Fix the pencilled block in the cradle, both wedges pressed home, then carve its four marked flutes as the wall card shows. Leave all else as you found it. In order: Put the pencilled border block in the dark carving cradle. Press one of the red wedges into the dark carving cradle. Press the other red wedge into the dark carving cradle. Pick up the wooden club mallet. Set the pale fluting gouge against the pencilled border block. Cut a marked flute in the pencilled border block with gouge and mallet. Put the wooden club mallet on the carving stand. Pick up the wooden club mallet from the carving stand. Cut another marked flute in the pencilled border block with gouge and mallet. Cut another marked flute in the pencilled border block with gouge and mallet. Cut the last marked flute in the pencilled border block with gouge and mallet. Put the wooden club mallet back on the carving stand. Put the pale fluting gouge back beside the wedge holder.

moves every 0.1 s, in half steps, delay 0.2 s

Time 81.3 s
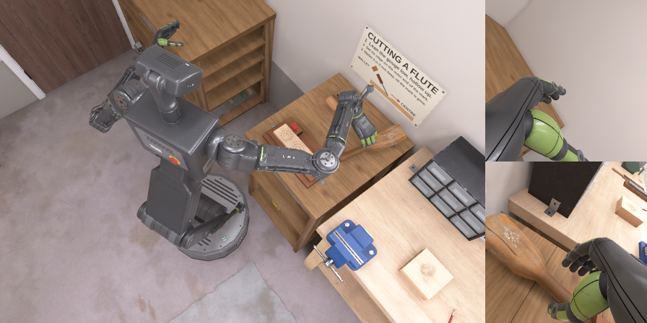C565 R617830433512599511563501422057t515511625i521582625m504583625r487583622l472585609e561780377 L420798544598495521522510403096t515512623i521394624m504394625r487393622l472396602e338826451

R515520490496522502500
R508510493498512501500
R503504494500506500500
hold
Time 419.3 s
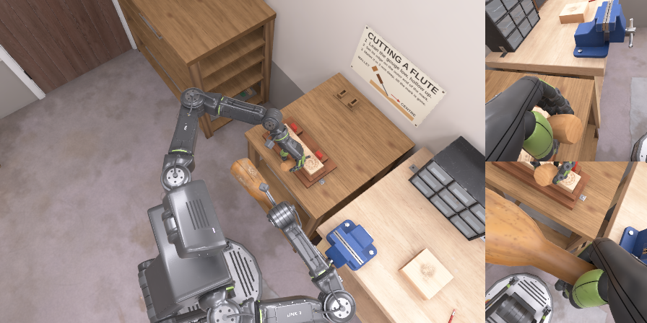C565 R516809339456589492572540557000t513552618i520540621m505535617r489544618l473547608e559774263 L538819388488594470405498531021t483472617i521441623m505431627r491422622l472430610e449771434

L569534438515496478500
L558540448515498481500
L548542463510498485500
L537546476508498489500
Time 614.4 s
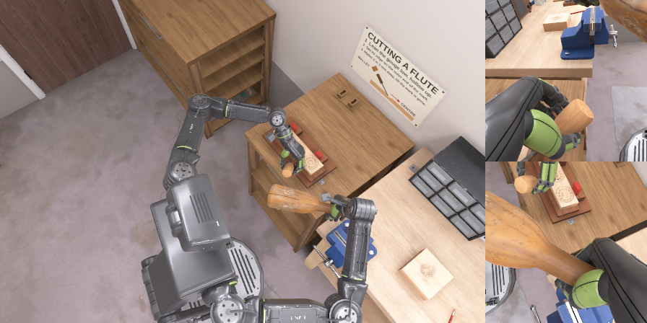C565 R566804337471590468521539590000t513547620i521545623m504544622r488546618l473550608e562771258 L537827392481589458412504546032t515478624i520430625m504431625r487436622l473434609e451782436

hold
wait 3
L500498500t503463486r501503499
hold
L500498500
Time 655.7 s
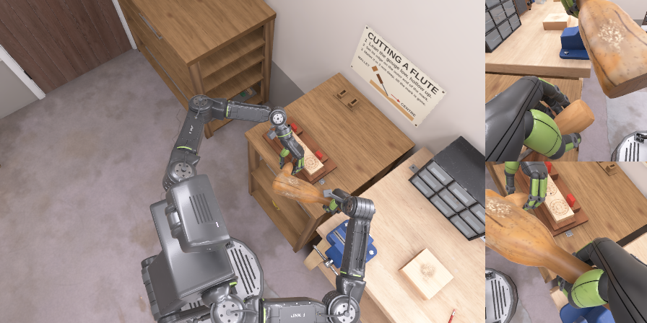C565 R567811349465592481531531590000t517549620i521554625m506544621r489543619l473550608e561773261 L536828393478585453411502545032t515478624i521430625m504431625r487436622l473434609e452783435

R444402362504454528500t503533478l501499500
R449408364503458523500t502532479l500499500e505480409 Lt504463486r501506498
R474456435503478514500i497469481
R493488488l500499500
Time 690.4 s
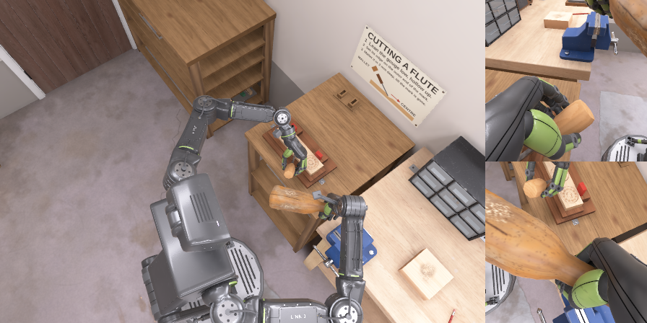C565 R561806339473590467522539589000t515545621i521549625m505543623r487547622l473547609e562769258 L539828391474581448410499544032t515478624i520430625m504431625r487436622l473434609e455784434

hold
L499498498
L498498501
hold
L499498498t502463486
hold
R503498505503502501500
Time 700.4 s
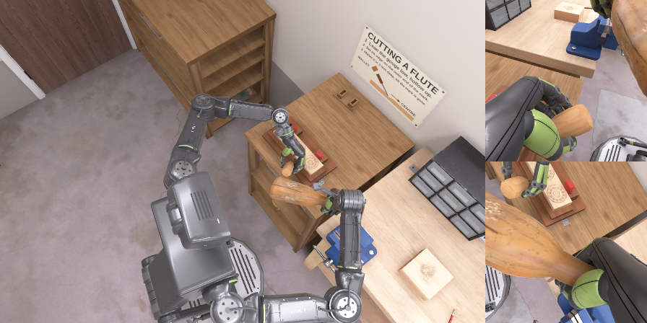C565 R562806341472591468530540587000t514546621i522548625m505543622r487547622l473548608e562768260 L537827392471577443407491535032t509478624i522432625m504431625r488433622l473434609e454783435

Lt505463486
hold
Lt505463486
hold
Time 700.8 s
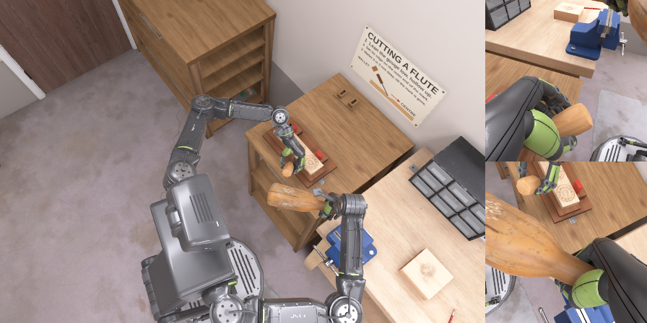C565 R561804339472590466527541587000t515546621i522548625m505543622r487547622l473548608e562767259 L537828393471577443407491535032t508478624i521431625m504431625r488432622l473435609e454783435

L497496495t505463487m501511496
L497496495
hold
Lt505464487
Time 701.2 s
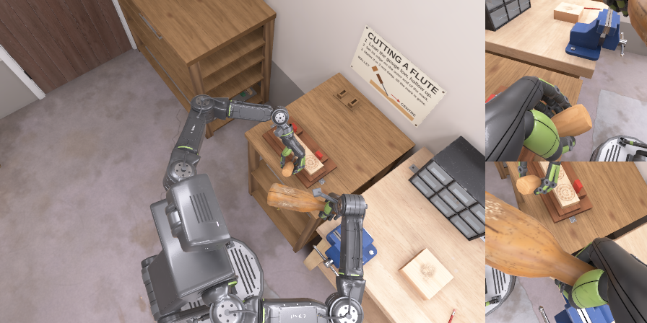C565 R561804339472590466527541587000t515546621i522548625m505543622r487547622l473548608e562767259 L537827392472577443407491535032t506478623i521432625m504430625r487431622l473435609e453783435

hold
hold
L497490495501498502500
L498486496502494504500t505464487l501501500
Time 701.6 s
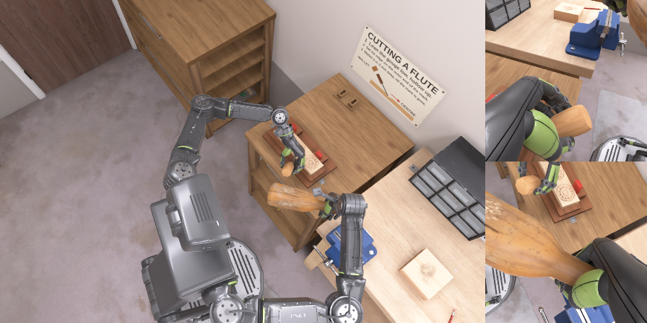C565 R561804339472590466527541587000t515546621i522548625m505543622r487547622l473548608e562767259 L537827392472577443407491535032t504478623i521432625m505430625r487431622l472435609e453783435

L498490496503494505500
L498496496501494506500
L500496496500494504500
L500496496502494504500
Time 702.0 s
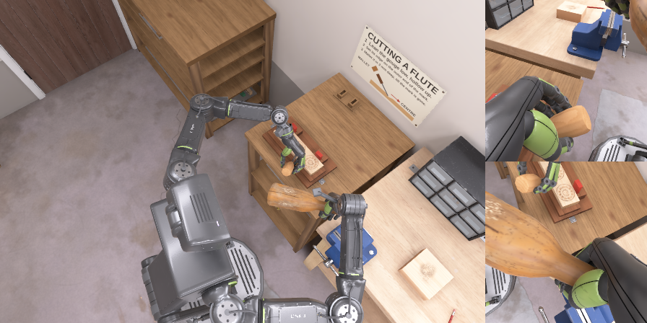C565 R561804339472590466527541587000t515546621i522548625m505543622r487547622l473548608e562767259 L537826392471577443406488532031t503477623i521433625m505430625r487430622l473434609e453782435

L498502496
L498504496
L498504496
hold
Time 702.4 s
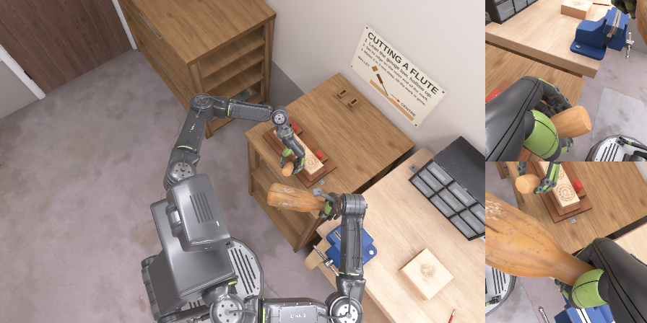C565 R561804339472590466527541587000t515546621i522548625m505543622r487547622l473548608e562767259 L537826391471577443405485528031t502477623i521433625m505430625r487430622l473434609e453782435

hold
Lt506464488i500518494l501503499
hold
L496496497
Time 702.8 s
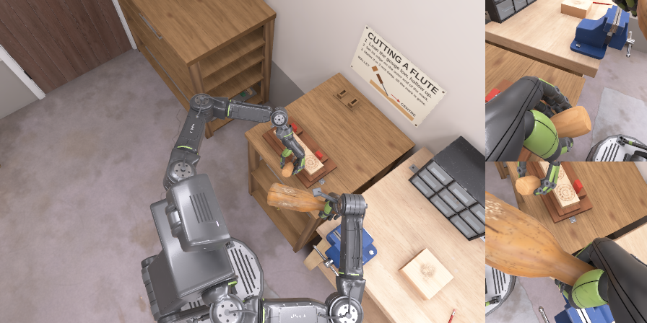C565 R561804339472590466527541587000t515546621i522548625m505543622r487547622l473548608e562767259 L537827391471577443405485528031t502478623i521433625m505430625r487430622l473434609e453782435

L494496497
Ll500501500
hold
hold
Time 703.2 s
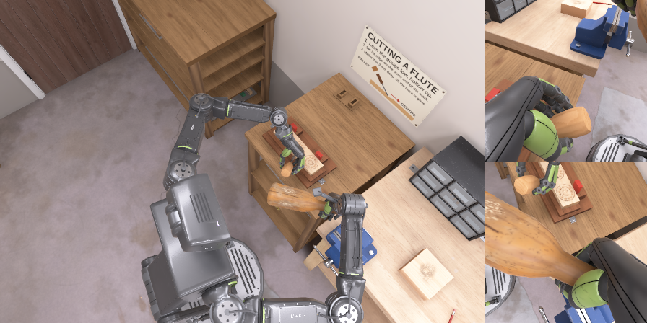C565 R561804339472590466527541587000t515546621i522548625m505543622r487547622l473548608e562767259 L536827391471577443405485528031t502478623i523433625m505430625r488430622l473434609e452782435

hold
L499498498
L498500501
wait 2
L499498498
hold
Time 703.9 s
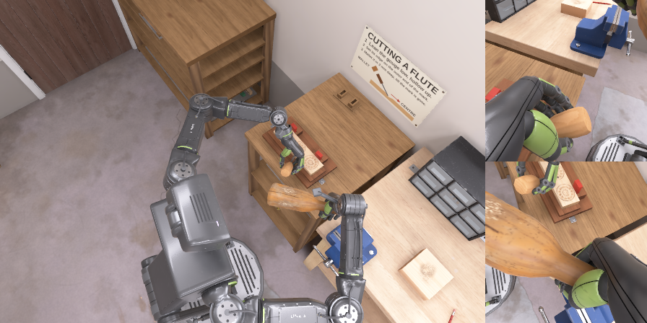C565 R561804339472590466527541587000t515546621i522548625m505543622r487547622l473548608e562767259 L536827392471577443405486528031t502478623i523434625m505430625r488430622l473434609e452782435

hold
L496494497
L496490497
L496494497
L496500497
L496502497
hold
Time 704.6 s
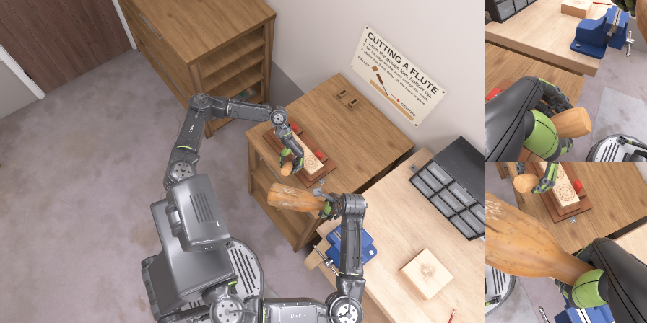C565 R561804339472590466527541587000t515546621i522548625m505543622r487547622l473548608e562767259 L536827392471577443405485528031t501478623i523434625m505430625r488430622l473433609e452782436

hold
hold
L496498497
hold
L496498497
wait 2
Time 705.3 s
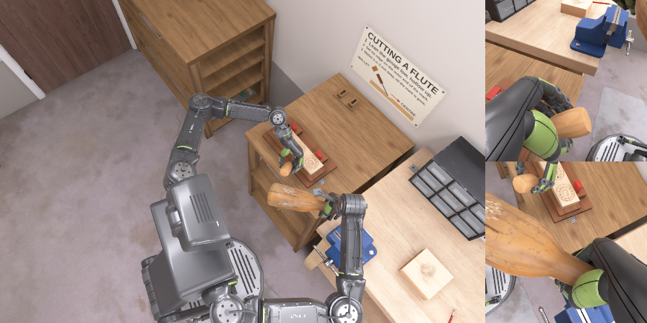C565 R561804339472590466527541587000t515546621i522548625m505543622r487547622l473548608e562767259 L535827392471577443405486528031t501478623i523434625m505430625r488430622l473433609e451782436

L496498497
L495498498t509464488i498516495r501507498
hold
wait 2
R500532538505530493500
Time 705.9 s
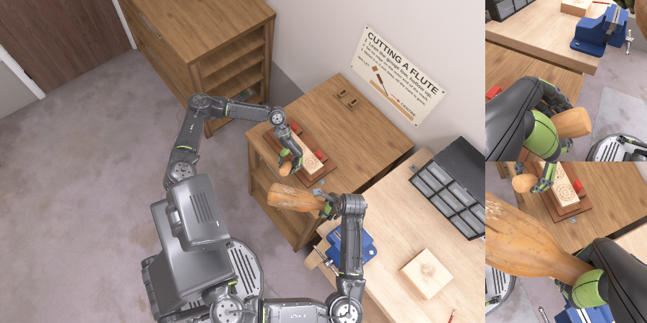C565 R561804339472590466527541587000t515546621i522548625m505543622r487547622l473548608e562767259 L535827392471577443405486528031t501478623i522434625m505430625r488430622l473433609e451782436

R506570579507558480500 L497498495
R526584607506562477500
R537560594506544481500 Le503494501
R493490495504502503500l501499500 L499496494498500501500
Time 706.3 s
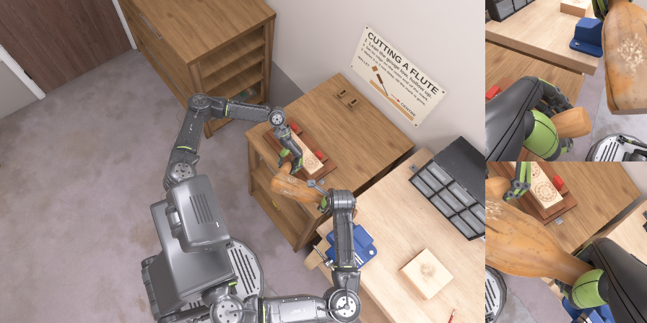C565 R562815350473593475552536578000t515546621i522548625m505543622r487547622l473548608e561769264 L535827392471577443405485528031t502478623i522434625m505430625r488430622l473433609e451782436

R443418385503466523500t508542472i496475485l501498499 L498494483t521462488r500506499l501502500
R433404359504460525500i496474484e510474388
R457442416504476516500t508539473l500499500 Lt516461488i498517494m499510497l500501500
R484478475i495468480l500500501 Lt511462487i498520493l500502500
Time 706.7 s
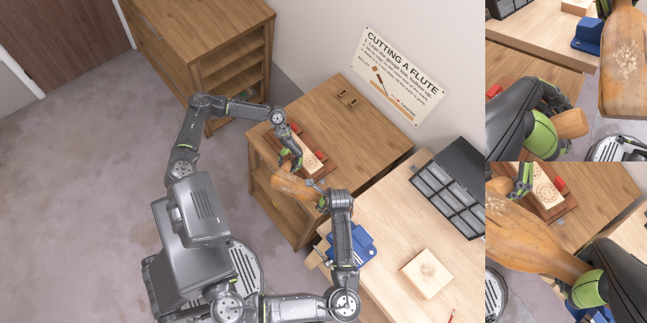C565 R558810343471592473543538582000t515546621i522549625m505543622r487547622l473548608e561770262 L535828392471576442405485528031t501478623i522433625m505431625r488431622l473433609e451781436

R497494504500500504500 Lt508463487
hold
Lt508463488l500502500
Lt507463488
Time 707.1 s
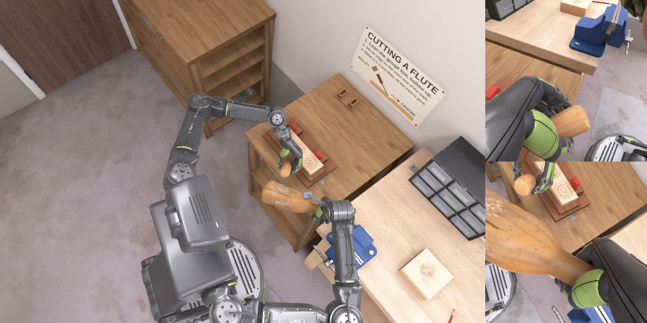C565 R555806337470591471537539585000t515547621i522549625m505543622r487547622l473548609e562768254 L535828392471576442405485528032t503478623i521431625m504430625r488431622l473434609e451781436

hold
R497492495 Lt506463488l501500500
L498496496
L498496496t506463487l502501499
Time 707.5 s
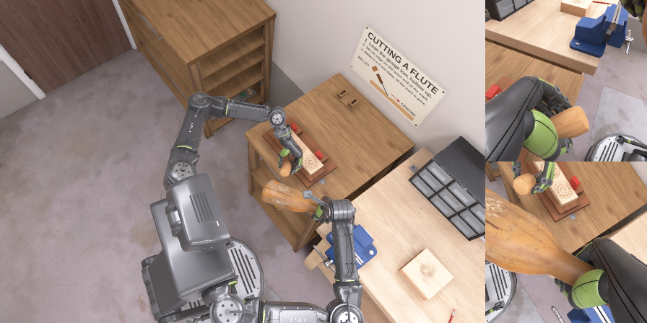C565 R555806337470591471537539584000t515547621i522549625m505543622r487547622l473548609e562768254 L535827392471577443405485528032t500478622i521432625m504431625r488431622l472434609e451781436

Li499518494l502503499
hold
Lt508464488l501502500
hold
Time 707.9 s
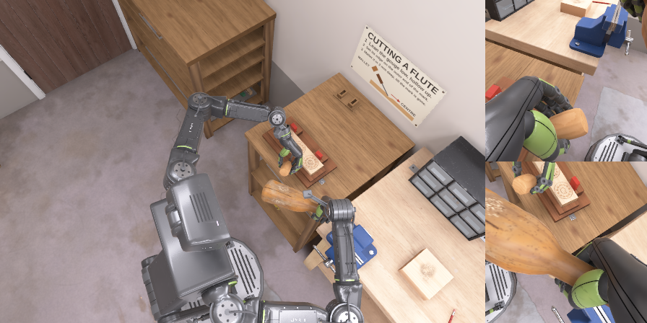C565 R555806337470591471537539584000t515547621i522549625m505543622r487547622l473548609e562768254 L535827392471577442405485528030t497478622i521434625m504431625r488430622l473432609e451781436

L503490494499498503500
L507484492499494507500
L510486490499494507500t508465489m501511496
L510492490499494507500
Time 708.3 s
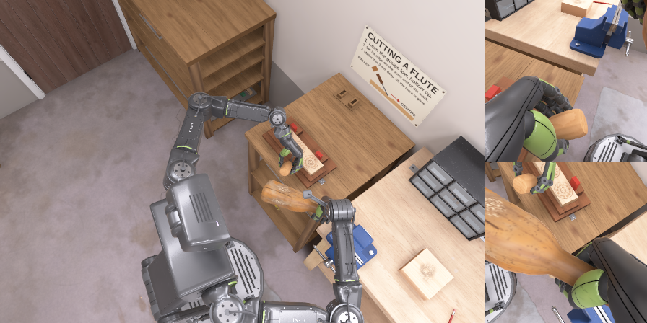C565 R554806337470591471537539584000t515547621i522549625m505543622r487547622l473548609e562768254 L535826391471576442405484527030t495477621i521435625m504431625r488429622l473431609e451781436

Rt508538474l500499499 L505498493
L500504496
hold
hold
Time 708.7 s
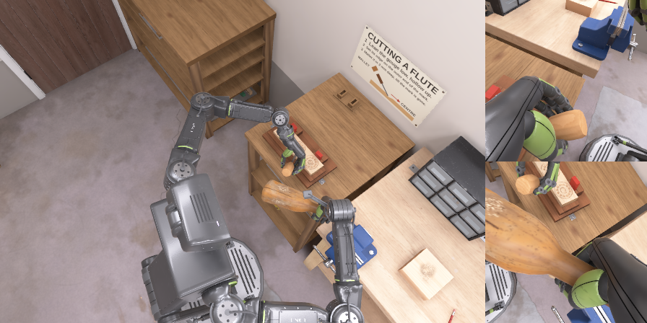C565 R555806337470591471537539584000t515547621i522549625m505543622r487547622l473547608e562768254 L537826390470574440405480524029t494477621i521435625m505431625r488429622l473430610e454780436

L499498498
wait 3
L499498498
L498500501
hold
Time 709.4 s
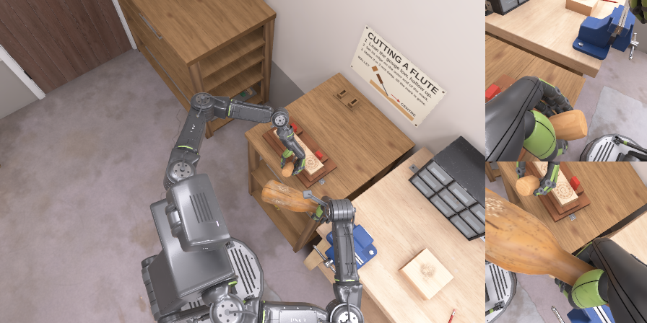C565 R555806337470591471537539584000t515547621i522549625m505543622r487547622l473547608e562768254 L537826390470575441405480523029t494477621i521435625m505431625r488429622l473430610e454781435

L499498498
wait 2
R511490503504492507500 L494492497
R524484507502484508500 L489490497
R525482509502484508500t508537475i495468480 L492496498i500514495r501507498l500504499
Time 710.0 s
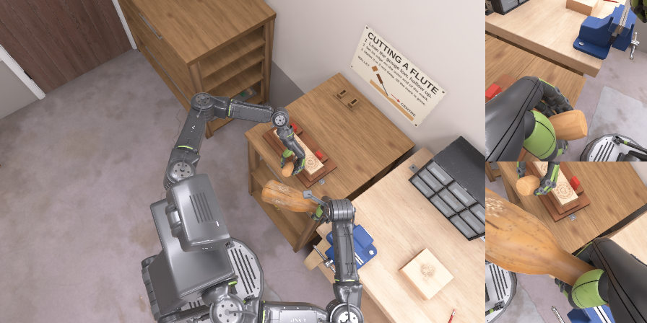C565 R555806337470591471537539584000t515547621i522549625m505543622r487547622l473547608e562768254 L537827390470575441405480523029t494477621i521435625m505431625r488429622l473430609e454781435

R520484507504486507500 L495502498
hold
hold
R498494496 Lr500506499
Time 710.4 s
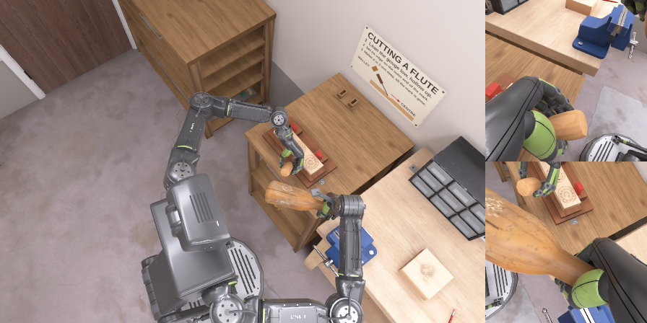C565 R560804339471590468526540588000t515547621i522549625m505543622r487547622l473547608e562767258 L536826391470574441405480523029t494477621i522436624m505431625r488429622l473430609e453780436

hold
hold
L496494497
L495492496
L495494496
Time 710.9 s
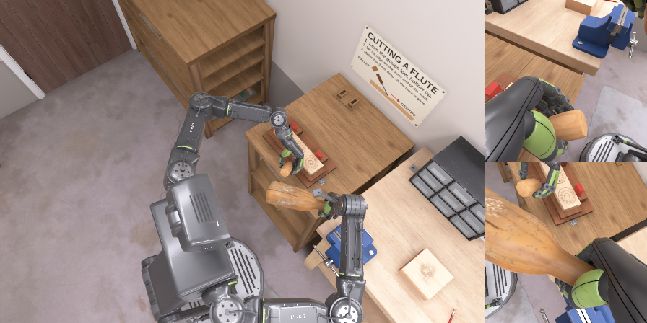C565 R560804339471590468525540588000t515547621i522549625m505543622r487547622l473547608e562767258 L536826390470575441405480523029t494477621i522436624m505431625r488429622l473429609e452780436

L496500497
Rt508537476i495467479
L499500498
hold
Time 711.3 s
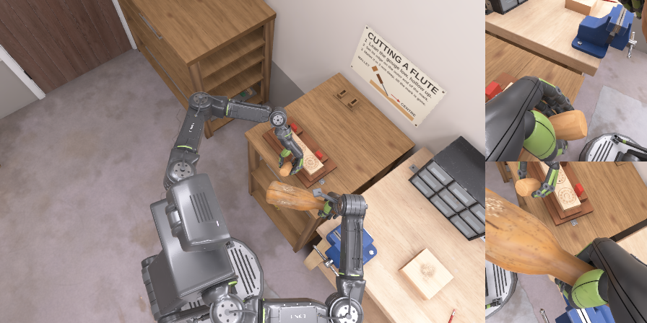C565 R560804339471590468525540588000t515547621i522549625m505543622r487547622l473547608e562767259 L535826390470574441405480524029t494477621i522436624m505431625r488428622l473429609e452780436

L498498496
R500500504502504504500
R500532538503526494500 L498498496
R505566577505550484500
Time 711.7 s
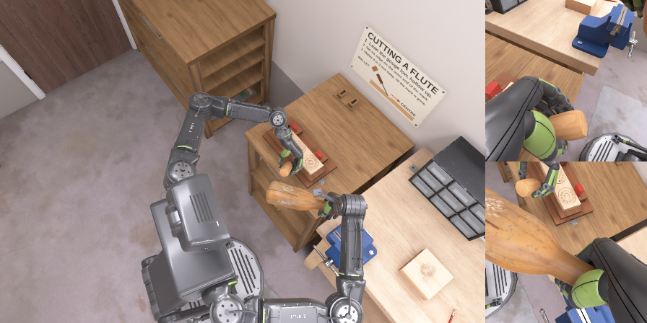C565 R560804339471590468526540588000t515547621i522549625m505543622r487547622l473547608e562767259 L535827390470575441405480523029t494477621i522436624m505431625r488428622l473429609e452780436

R525580602505556479500 L498500496
R536560592504542482500 Lt511465490l499504500
R491488491504498503500
R443412376503462523500t508538475l501498499e515476397 Lt516466491i498511496r501508498
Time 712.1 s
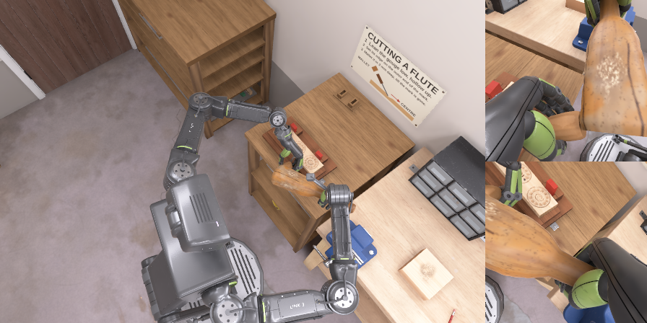C565 R564818356474594477555534576000t515546621i522547625m505543621r487547622l473547608e561770269 L535827391470575441405480523028t491477620i522437624m505432625r488428622l473428609e452780436

R435402358503458526500t508537476l500499500
R459442420504474516500i495466478
R489480479t508536476 Lt514465490i499513496r500506498l501505500
hold
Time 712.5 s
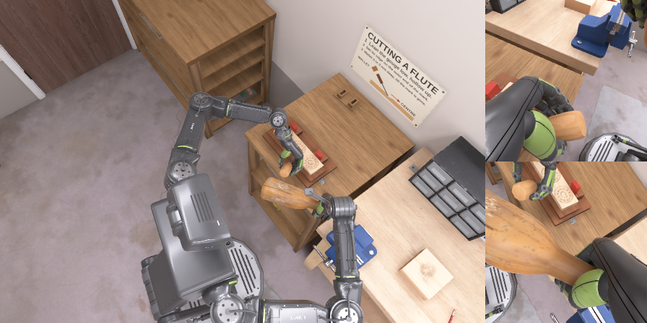C565 R554805338469591472533538586000t515547621i522549625m505543622r487547622l473547608e562768256 L535827389470575441405480524029t493478621i522436624m505432625r488429622l472429609e452781436

hold
hold
Ll501505499
hold
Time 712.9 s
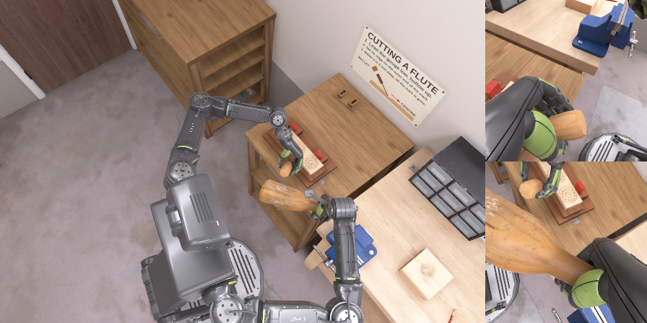C565 R554805338469590470532539586000t515547621i522549625m505543622r487547622l473547609e562768255 L535827391470574440405480524029t494478621i522436625m505432625r488429622l472430610e452781436

hold
L498496496
L498496496
hold
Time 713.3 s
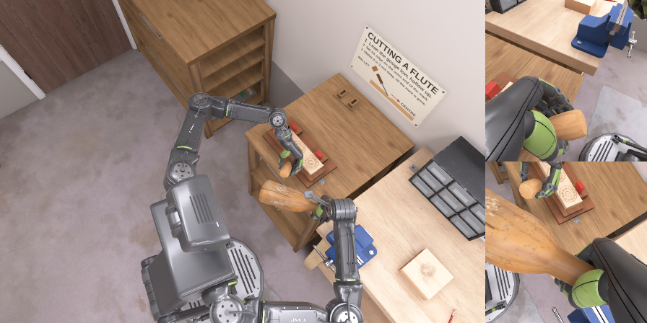C565 R554805337469590471532539586000t515547621i522549625m505543622r487547622l473547609e562768255 L535827390470574441405480524030t495478621i522435625m505432625r488429622l472431609e452781436

hold
hold
L496488493
L494480489502500499500t512464489i498515495r501504499l502504500
L495472482504504498500
